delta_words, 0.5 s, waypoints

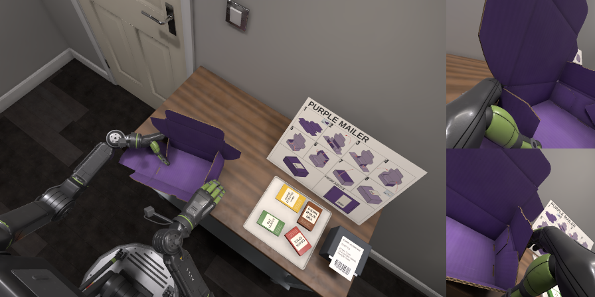R 5 877 222, 33 87 37, 50 -49 71, 96, tips 16 -9 124, 21 106 124, 4 101 125, -13 101 122, -28 101 104. L -120 933 407, 75 44 -49, -64 29 -72, 88, tips 18 3 125, 21 -97 126, 4 -104 125, -13 -105 121, -28 -103 103. Base. Camera 1810, 6 91 42, 100 -7 0

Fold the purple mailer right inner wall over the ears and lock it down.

R right 4 up 2 away 9 tipaway 1 cw 1 tipright 1 close 60t501546500i500472504m500487500r500494500l500496502 L down 3 away 1 tipaway 1 open 2t491502498i500501501m500500500r500500500l499499500
